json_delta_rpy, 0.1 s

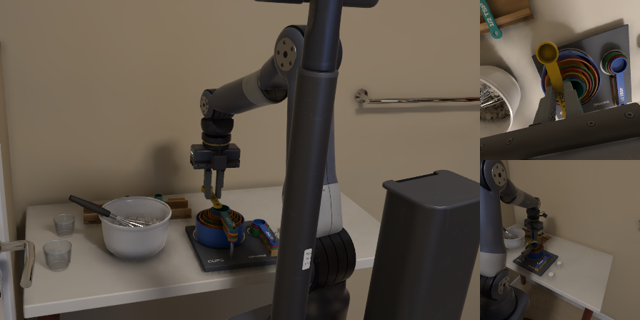R 445 8 966, 0 1 -100, -24 -97 -1, 15. Base. Camera -577 593 1491, 79 -51 -35, -52 -85 7

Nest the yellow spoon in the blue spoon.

{"arm": {"position": {"x": -18.9, "y": -18.6, "z": -0.4}, "grip": 0.08}}
